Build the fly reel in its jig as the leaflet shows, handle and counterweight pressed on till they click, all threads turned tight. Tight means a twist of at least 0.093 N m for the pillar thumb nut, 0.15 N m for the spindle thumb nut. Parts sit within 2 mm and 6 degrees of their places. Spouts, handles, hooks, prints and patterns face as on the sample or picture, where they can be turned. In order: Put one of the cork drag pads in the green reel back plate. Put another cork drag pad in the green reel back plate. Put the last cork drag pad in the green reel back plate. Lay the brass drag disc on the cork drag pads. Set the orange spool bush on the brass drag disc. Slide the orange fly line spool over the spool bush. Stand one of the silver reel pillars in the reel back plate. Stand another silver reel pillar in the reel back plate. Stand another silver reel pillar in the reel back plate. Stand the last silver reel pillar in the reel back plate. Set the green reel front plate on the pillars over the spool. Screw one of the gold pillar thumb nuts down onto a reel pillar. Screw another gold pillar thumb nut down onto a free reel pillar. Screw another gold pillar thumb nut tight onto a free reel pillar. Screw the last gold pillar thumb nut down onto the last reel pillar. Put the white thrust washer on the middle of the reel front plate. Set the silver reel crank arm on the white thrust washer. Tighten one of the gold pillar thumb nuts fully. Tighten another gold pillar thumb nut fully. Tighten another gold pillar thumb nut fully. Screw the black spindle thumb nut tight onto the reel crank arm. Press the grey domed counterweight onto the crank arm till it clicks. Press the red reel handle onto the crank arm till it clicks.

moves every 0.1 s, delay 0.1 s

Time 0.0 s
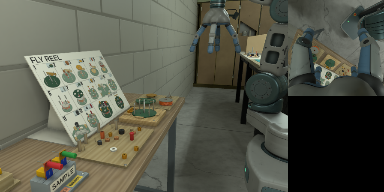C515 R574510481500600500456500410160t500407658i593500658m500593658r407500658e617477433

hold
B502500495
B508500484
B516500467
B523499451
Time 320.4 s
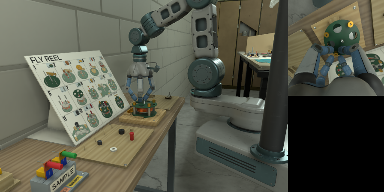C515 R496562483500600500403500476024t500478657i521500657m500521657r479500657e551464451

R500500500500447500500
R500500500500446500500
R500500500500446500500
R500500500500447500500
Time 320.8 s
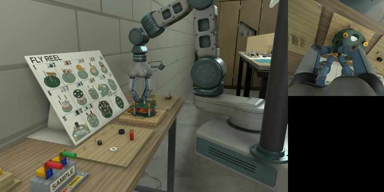C515 R496562483500600500448500414024t500478657i521500657m500521657r479500657e553464455

R500500500500447500500
R500500500500447500500
R500500500500446500500
R500500500500447501500
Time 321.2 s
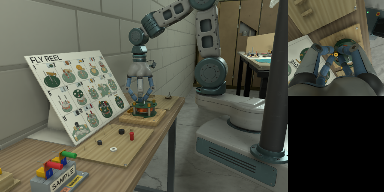C515 R495562483501600500524500403024t500478657i521500657m500521657r479500657e555464458

R500500500500454501500
R500500500500464500500
R500500500500479500500
hold
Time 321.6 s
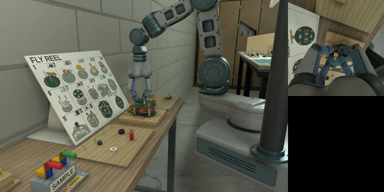C515 R495562483500600500575500434024t500478657i521500657m500521657r479500657e556465460

R501500500500499500500
hold
R500500500t500505500i496500500m500495500r504500500
hold
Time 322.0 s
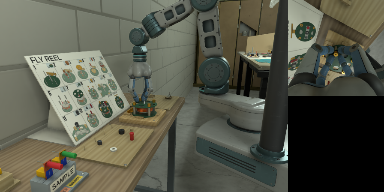C515 R496562483500600500577500436023t500479657i521500657m500521657r479500657e556465460

Rt500505500i496500500r504500500
Rt500505500i496500500m500495500r504500500
Rt500505500i496500500m500495500r504500500
Rt500503500i496500500m500495500r504500500
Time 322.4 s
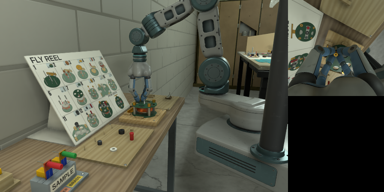C515 R496562483500600500577500436011t500485658i516500657m500515658r484500657e556465460

Rt500499499i496500500m500500499r502500500
Rt500504498i497500498m500496497r503500498
Rt500508496i492500495m500490494r509500495
Rt500512495i487500492m500485492r514500492
R500500500500502500500i486500492m500484492r515500492
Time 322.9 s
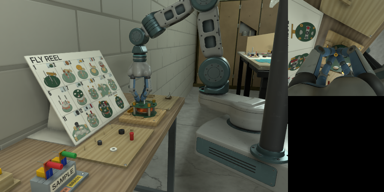C515 R495562483500600500577500436009t500486657i514500657m500514657r485500657e556465460

R500499500500512500500i487500493
R500499500500525500500t500510495
R500499500500539500500
R500499500500549500500
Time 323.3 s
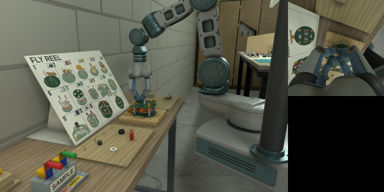C515 R495562483500600500559500419008t500487657i513500656m500514657r486500657e555464459

R500499500500554500500e495499490
R500499500500555500500
R500499500500555500500
R501499500500555500500
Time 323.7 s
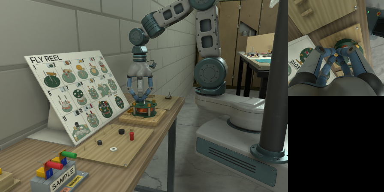C515 R495562483500600500484500401008t500487657i514500656m500514657r486500657e554464455

R500499500500555500500
R500500500500555500500
R500499500500554500500
R500499500500554500500
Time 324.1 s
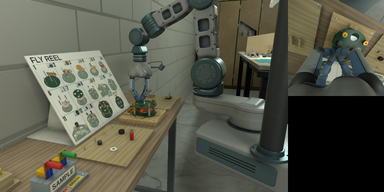C515 R495562483500600500418500443008t500487657i513500656m500514657r486500657e552464452

R500499500500555500500
R500499500500555500500
R500499500500555500500
R500499500500555500500
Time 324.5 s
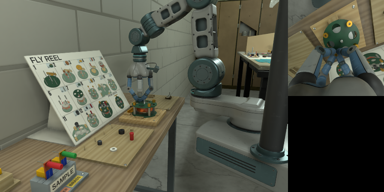C515 R495562483500600500402500519008t500487657i514500656m500514657r486500657e550464448

R500499500500555500500
R500499500500555500500
R501499500500554500500
R501499500500554500500
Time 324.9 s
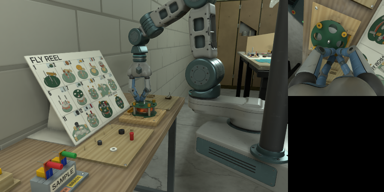C515 R495562483500600500446500584008t500487657i514500656m500514657r486500657e547464445

R500499500500555500500
R500499500500555500500
R500499500500555500500
R500499500500555500500
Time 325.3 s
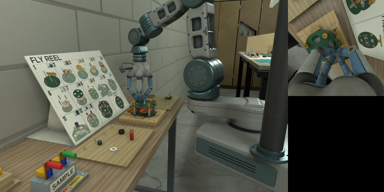C515 R495562483500600500523500597008t500487657i514500656m500514657r486500657e545464442

R500499500500555500500
R500499500501555500500
R501499500501554500500
R501499500500554500500
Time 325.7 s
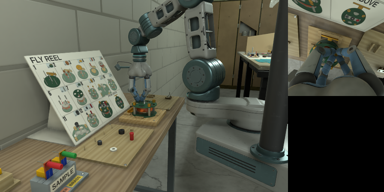C515 R495562483500600500586500551008t500487657i514500656m500514657r486500657e542464439

R500499500500555500500
R500499500500554500500
R500499500501547500500
R500499500500537500500
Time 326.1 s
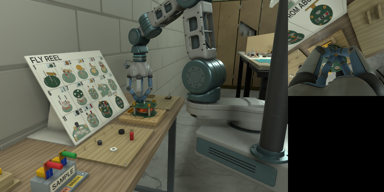C515 R495562483500600500597500475008t500487657i514500656m500514657r486500657e541465437

R500499500500522500500
hold
hold
hold
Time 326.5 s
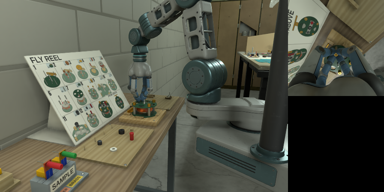C515 R495562483500600500587500450008t500487657i513500656m500514657r486500657e540465436

R500499500500496500500t500505498i494500497m500492497r507500497
R500498500500491500500t500501500i499500500m500499500r499500500
R501498500500483500500t500498500i502500500m500502500r498500500
R501499500500473500500t500496499i504500499m500504499r496500499
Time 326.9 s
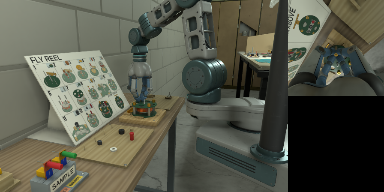C515 R495562483500600500591500459010t500486658i515500657m500515658r485500657e541465436

R500500500500461500500t500493499i507500499m500506499r494500499
R500500500500451500500t500493499i507500500r494500500
R500500501500447500500t500496500i504500501r497500501
R501500500500446500500r499500501
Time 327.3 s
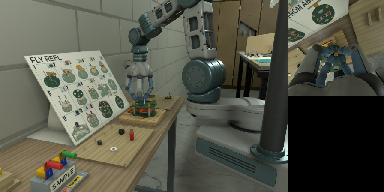C515 R495562483500600500598500518023t500478657i521500656m500520657r479500657e542464438

R500500500500446500500
R500500500500446500500
R500500500500446500500
R501500500500446500500
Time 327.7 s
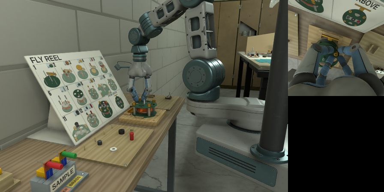C515 R495562483500600500557500582024t500478657i522500657m500521657r479500657e544464441

R500500500500446500500
R500500500500446500500e502500505
R500500500500446500500
R500500500500446499500
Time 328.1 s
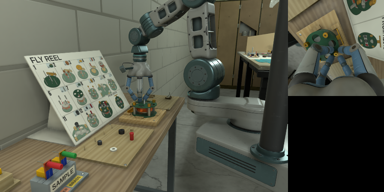C515 R495562483500600500481500598024t500478657i522500657m500521657r479500657e546464443

R501500501500446499500
R500500501499446500500
R500500499499445500500
R500499500500446500500
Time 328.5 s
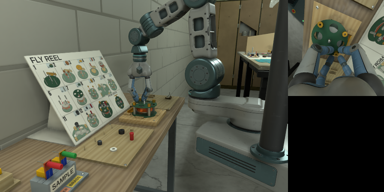C515 R495562483500600500416500555024t500478657i522500657m500521657r479500657e549464447

R500500500500446500500
R500500500500446500500
R500500500500446500500
R500500500500446500500
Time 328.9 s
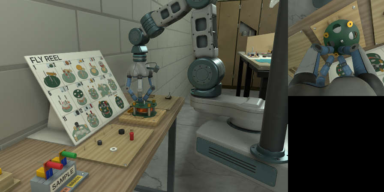C515 R495562483500600500402500479024t500478657i522500657m500521657r479500657e551464451

R500500500500446500500
R500500500500446500500
R500500500500446500500
R500500500500446500500
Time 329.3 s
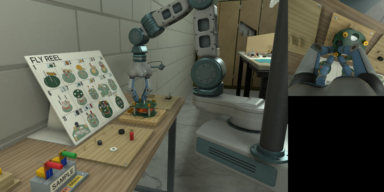C515 R495562483500600500447500415024t500478657i522500657m500521657r479500657e553464454

R500500500500446500500
R501500500500446500500
R501500500500446500500
R500500500500447500500
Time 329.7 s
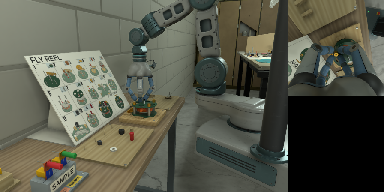C515 R496562483500600500523500403024t500478657i522500657m500521657r479500657e555464458

R500500500500453500500
R500500500500463500500
R500500500499479500500
hold
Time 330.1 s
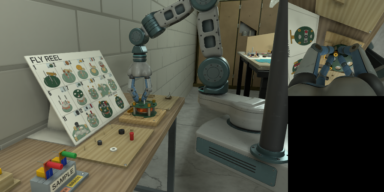C515 R496562483500600500575500434024t500478657i522500657m500521657r479500657e556464460

R500500501500499500500
hold
R500499500
Rt500504500i496500500m500496500r505500500
hold
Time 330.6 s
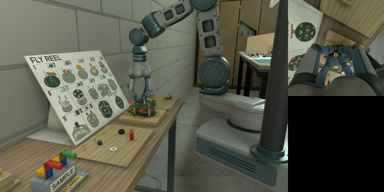C515 R496562483500600500577500436023t500479657i521500657m500521657r479500657e556464460

Rt500504500i496500500m500496500r505500500
Rt500504500i496500500m500496500r505500500
Rt500504500i496500500m500496500r505500500
Rt500504500i496500500m500496500r505500500
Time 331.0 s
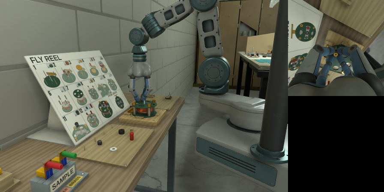C515 R496562483500600500577500436012t500484657i516500657m500516657r485500658e556464460

Rt500504500i496500500m500496500r500500499
Rt500499500i498500500m500501500r499500499
Rt500503498i495500497m500495497r508500496
Rt500506496i491500495m500490494r514500494
R500501500500502500500i491500495m500489495
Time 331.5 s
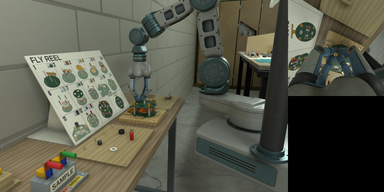C515 R495562483500600500577500436009t500486657i514500657m500514657r486500657e556464460

R500500500500512500500t500506497i491500495m500490495
R500500500500525500500
R500500500500539500500t500506497i490500495m500490495
R500500500500549500500t500507497i489500494m500488494r514500493
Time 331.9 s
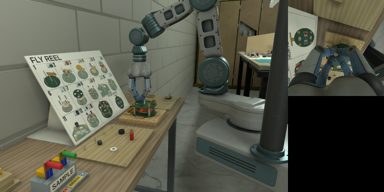C515 R495562483500600500551500414008t500486656i514500657m500514657r487500658e555464459

R500500500500554500500t500508496i487500493m500487493r515500492e496499490
R500500500500555500500i486500492m500486492r516500491
R500500500500555500500t500508496
R500500500500555500500
